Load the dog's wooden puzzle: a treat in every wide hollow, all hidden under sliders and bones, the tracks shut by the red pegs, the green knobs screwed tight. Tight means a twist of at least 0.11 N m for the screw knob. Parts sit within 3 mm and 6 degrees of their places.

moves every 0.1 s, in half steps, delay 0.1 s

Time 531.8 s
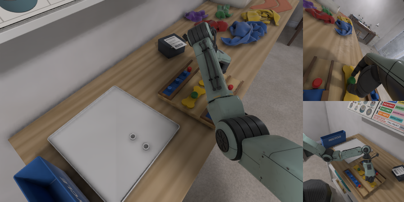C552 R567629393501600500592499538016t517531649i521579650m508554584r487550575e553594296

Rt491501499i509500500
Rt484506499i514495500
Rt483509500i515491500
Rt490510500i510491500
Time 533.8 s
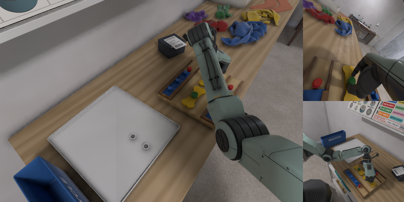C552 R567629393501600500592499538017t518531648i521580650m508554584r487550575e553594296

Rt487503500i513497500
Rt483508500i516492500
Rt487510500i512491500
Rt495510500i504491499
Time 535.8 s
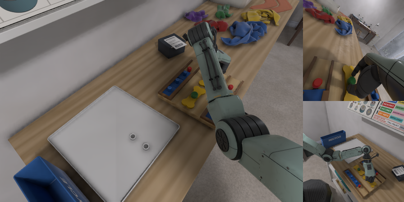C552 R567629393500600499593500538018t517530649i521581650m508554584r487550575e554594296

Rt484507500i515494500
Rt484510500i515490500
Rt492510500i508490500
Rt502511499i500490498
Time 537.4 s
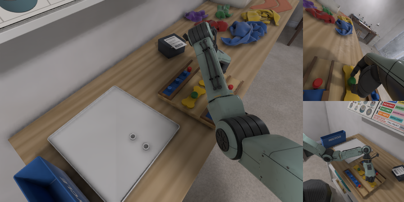C552 R567629393500600499592500538010t508535648i523575650m508554584r487550575e554594296

Rt509499500i499502499
Rt508494501i499506500
hold
hold
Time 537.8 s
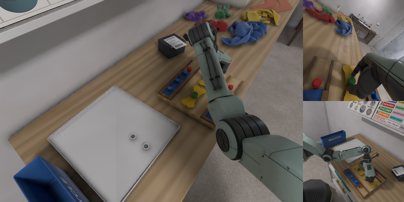C552 R567629393500600499592500538016t516531648i521579649m508554584r487550575e554594296

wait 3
Rt501500500i499501500m500500502r500499502
Rt502500500m499500503r500498505
hold
Rt501497500i499503500m500500502
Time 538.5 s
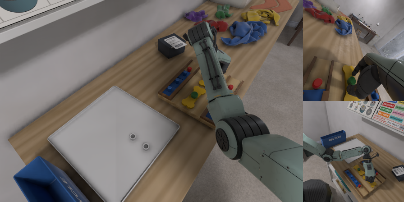C552 R567629393500600499593500538019t518529649i520582650m508554586r487549577e554594296

Rm500500502
hold
Rm500499501
R500490500m500499501
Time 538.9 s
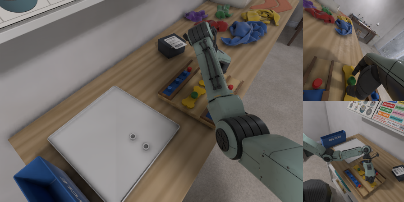C552 R567629393500600499593500538023t519527649i520585650m508554588r487548580e554594296

R500474500m500499501
R500462500
R500458500502500499500
R500468500
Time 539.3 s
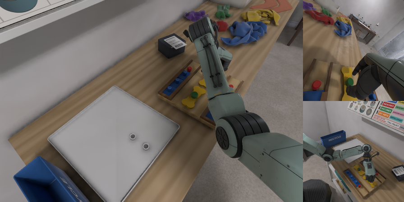C552 R567624393500600500593500538023t519527648i520585650m508553589r487548580e553593297

R500484500
hold
hold
Ri500501500
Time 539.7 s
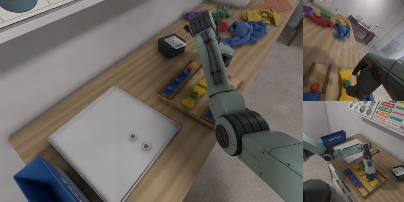C552 R567620393501600500593499538023t519527648i520585650m508553589r487548580e553592297

Rt500496501i501506502m500500505
Rt500484502i500518502m499506526
Rt501474502i507531501m497533552
Rt500466498i506531498m498557552
Ri507518498m500564533
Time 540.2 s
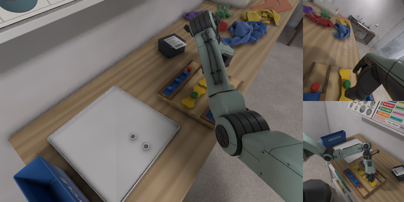C552 R567620393501600500593499538049t519513651i521603652m507558617r487548580e553592297

Rt500485497i506510498m503539510
Rm503522501
hold
Rm501506500
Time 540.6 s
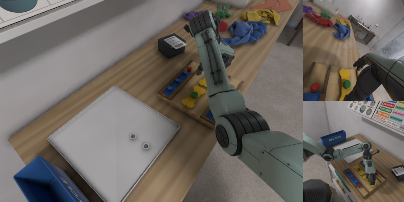C552 R567620393501600500593499538115t519487648i530624649m507620650r487548580e553592297

R498498499500498500500t500502501i500496501m500497500
R498496499500488500500t500505501i500493501m500493500
R501492498500478500500t500508501i500490500m500489500
R502490499500472500500t500511501i500490500m500489500
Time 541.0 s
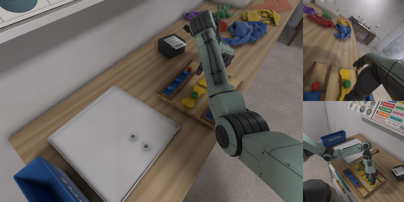C552 R566620393500600500591499541114t520488648i530621650m508621650r487548580e553593297

R501492498499468502500t500510501i500490500m500489500
R499494498499466502500t500507500i500490500m500489500
R499498498500466500500t500505499i500489500m500489500
R499504498500466500500t500503498i500490500m500489500
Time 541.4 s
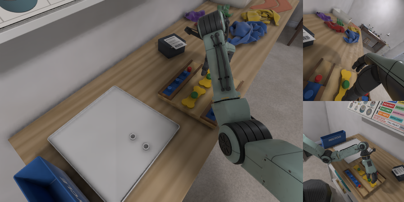C552 R566618393500600500579500562087t520501651i530608650m508608650r487548580e556597293

R499508498500466500500t500506499i500490500m500489500
R499510498500466500500t500508500i500489500m500489500
R501510498499470502500t500510500i500489500m500489500
R501512498499480502500t500511500i500495500m500495500
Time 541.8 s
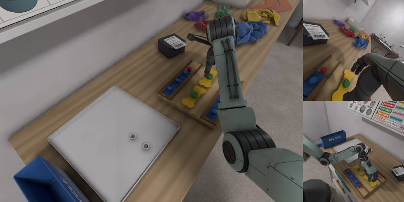C552 R566619392500600500560500580068t520507649i530595650m508594650r487548580e559602290

R500512500500488500500t500511500i500495500m500495500
R498508499t500511500
Rt499500500i500498500m500499500
Rt500503499i500496499m500497499r500500499
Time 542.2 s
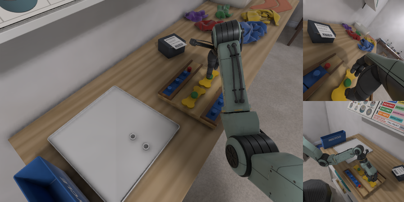C552 R566621392500600499551500586047t520520649i530587650m508586650r487548580e561604288

Rt500501500i500499500m500499500r500500501
Rt500505500m500499500r500500501
Rt500505500m500501500r500500501
R500500500t500503500i500499500m500499500r500500499
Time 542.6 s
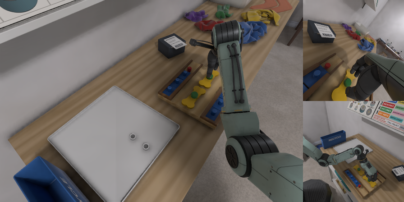C552 R566621392500600500551500586042t520524649i530585650m508585650r487548580e561604288

Rt500506499i500496499m500497499r500500497
Rt500501500i501500500m500501500r500500499
Ri500501500r500500501
R500502500
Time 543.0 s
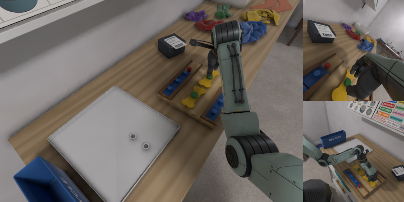C552 R566621392500600500551500586037t520528648i531584650m508584649r487548578e561604288

R502512501i500501500
R502522499
R502528499
R500528500502500501500
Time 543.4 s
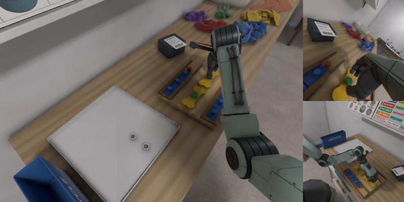C552 R566625392500600500551500586039t520527648i531585650m508586650r487548580e561604287

R500522500
R500514500
R500506500
hold
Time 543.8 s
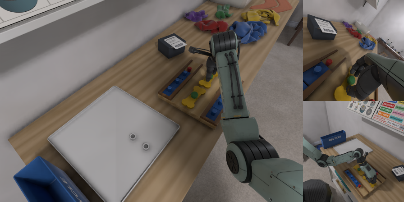C552 R566629392500600500551500586039t520527648i531585650m508586650r487548580e561606285

hold
Rt500501500i500498500m500499500
Rt500504500i500495500m500496500
hold
Rt500504500i500495500m500496500
Rt500503500i500495500m500496500
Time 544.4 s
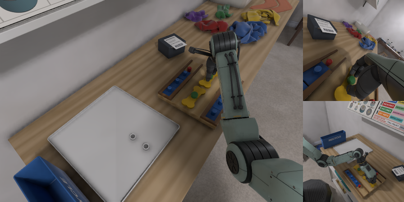C552 R566629392500600500551500586033t520530648i531581650m508583650r487548580e561606285

Rt500503500i500495500m500496500
Rt500503500i500495500m500496500
Rt500503500i499500500m500496500
Rt500504500i500500499m500496500
